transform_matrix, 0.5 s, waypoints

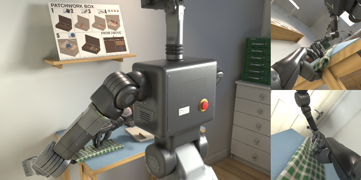R 384 142 15, 0 47 -88, 0 88 47, 0, tips 15 45 124, 25 49 125, 6 50 125, -10 43 56, -22 42 51. L 390 240 -1, 7 -82 -56, -4 56 -83, 51, tips 15 -14 124, 24 -79 125, 6 -79 125, -10 -40 66, -22 -40 59. Base. Camera -631 630 604, 79 -56 -26, -59 -81 -2
right matrix: -1.000 0.000 -0.001 0.384 -0.001 0.881 0.474 0.142 0.001 0.474 -0.881 0.015; gripper: 0.000; thumb: 0.015 0.045 0.124; index: 0.025 0.049 0.125; middle: 0.006 0.050 0.125; ring: -0.010 0.043 0.056; little: -0.022 0.042 0.051
left matrix: -0.997 -0.043 0.068 0.390 -0.081 0.560 -0.825 0.240 -0.003 -0.827 -0.562 -0.001; gripper: 0.051; thumb: 0.015 -0.014 0.124; index: 0.024 -0.079 0.125; middle: 0.006 -0.079 0.125; ring: -0.010 -0.040 0.066; little: -0.022 -0.040 0.059
base: 0.000 0.000 0.000

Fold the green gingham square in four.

right matrix: -1.000 0.000 -0.001 0.384 -0.001 0.881 0.474 0.142 0.001 0.474 -0.881 0.014; thumb: 0.016 0.060 0.118; index: 0.022 0.041 0.122; middle: 0.006 0.042 0.121; ring: -0.011 0.043 0.056
left matrix: -0.997 -0.044 0.069 0.390 -0.081 0.558 -0.826 0.246 -0.002 -0.829 -0.560 0.014; gripper: 0.036; thumb: 0.016 -0.024 0.123; index: 0.023 -0.073 0.125; middle: 0.006 -0.074 0.124; ring: -0.010 -0.040 0.062; little: -0.021 -0.039 0.056
